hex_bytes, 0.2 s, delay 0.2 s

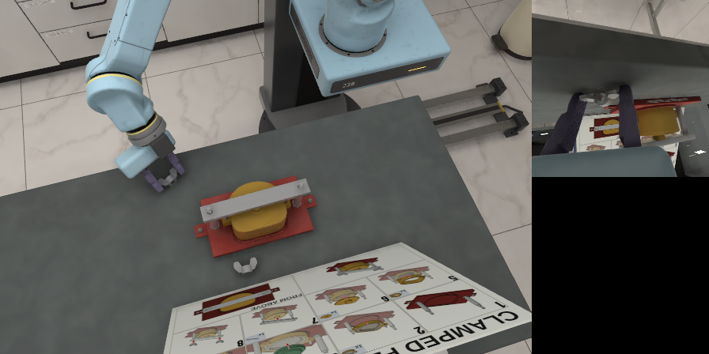R -164 693 311, 38 84 -38, 71 0 70, 41. Camera 708, 1 92 39, 100 -1 0

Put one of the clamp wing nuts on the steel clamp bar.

7DC8007C6800800800844
